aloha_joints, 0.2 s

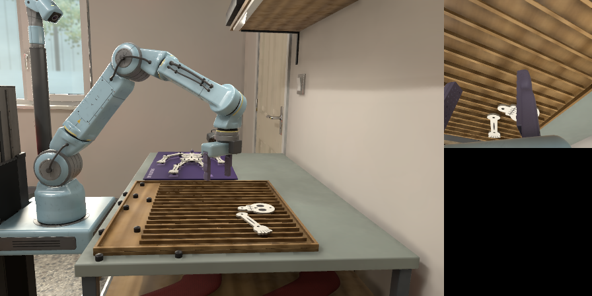R joints 4 32 -22 86 -8 76 2, 581 -167 939, 0 0 -100, 78 63 0, 65. Torso joints 405. Base. Camera 495 -1087 1173, 8 98 -18, 100 -7 2
[0.065, 0.566, -0.379, 1.502, -0.147, 1.321, 0.035, 0.90, 0.405, 0.000, 0.000, 0.000]

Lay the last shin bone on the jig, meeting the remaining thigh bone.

[0.176, 0.661, -0.400, 1.335, -0.145, 1.423, 0.013, 0.90, 0.405, 0.000, 0.000, 0.000]
